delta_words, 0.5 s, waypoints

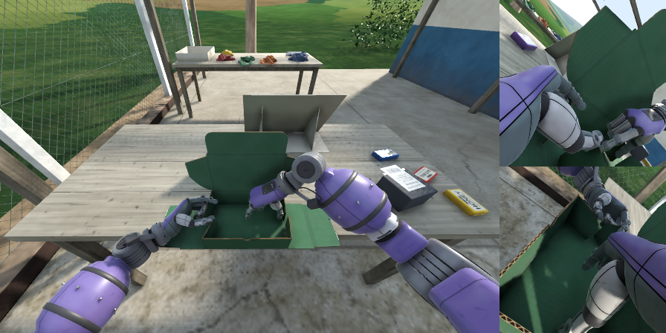R 37 467 276, 0 100 0, -100 0 -1, 61, tips 16 -8 123, 17 92 127, 6 44 74, -10 40 66. L -114 441 275, 100 3 1, 0 11 -99, 24, tips 23 -22 124, 17 -78 126, 6 -44 73, -10 -41 65. Base. Head 0 43. Camera 1290, 0 68 73, 100 0 0

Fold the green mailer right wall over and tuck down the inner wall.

R right 46 up 79 near 3 cw 2 tipleft 3 open 11t499496500i498513497m500500501r500500500 L left 1 down 6 near 1 tipaway 0 open 10t492509501i498498500m500500500r500500500 B500500500
